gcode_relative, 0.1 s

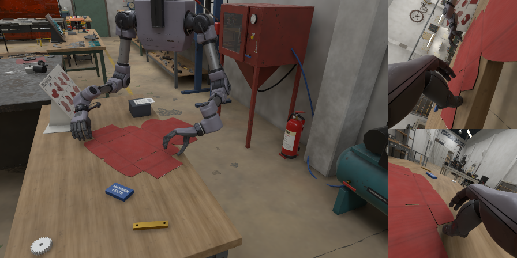R 525 -212 809, 29 37 -88, 86 30 41, 48, tips 15 15 125, 23 78 126, 5 79 125, -14 78 122, -35 79 109. L 507 228 809, 53 -32 -78, -6 91 -41, 50, tips 16 -14 124, 23 -78 125, 5 -79 125, -14 -79 122, -35 -79 109. Base. Camera 1475 632 1447, -85 -27 -45, -31 95 1

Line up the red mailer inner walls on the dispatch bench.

T1 G91 G1 X1.0 Y1.8 Z-0.3
T2 G91 G1 X2.0 Y-2.8 Z0.1 A0.0 B0.0 C0.0 S53.4
